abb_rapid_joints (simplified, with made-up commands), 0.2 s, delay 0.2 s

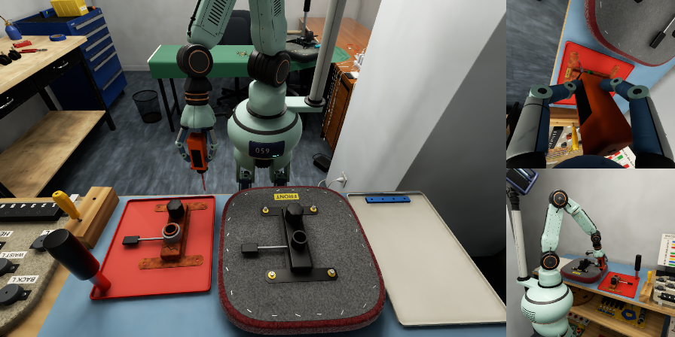R joints 39 5 133 28 26 -57, 328 -214 231, 28 -3 -96, 95 -9 28, 39, tips 0 -22 145, 21 13 146, -30 17 146. Torso joints 312. Base. Camera 866 -80 679, -73 2 -68, 2 100 1
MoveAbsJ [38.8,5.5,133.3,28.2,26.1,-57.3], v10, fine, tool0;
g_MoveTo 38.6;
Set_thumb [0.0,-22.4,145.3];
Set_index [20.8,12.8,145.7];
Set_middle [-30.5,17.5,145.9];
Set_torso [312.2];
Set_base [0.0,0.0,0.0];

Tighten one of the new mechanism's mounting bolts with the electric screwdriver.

MoveAbsJ [29.4,4.6,130.7,28.6,33.6,-73.3], v300, fine, tool0;
g_MoveTo 23.7;
Set_thumb [1.0,-1.4,135.3];
Set_index [-13.2,-0.2,124.7];
Set_middle [5.6,1.6,127.0];
Set_base [0.0,-0.1,0.0];
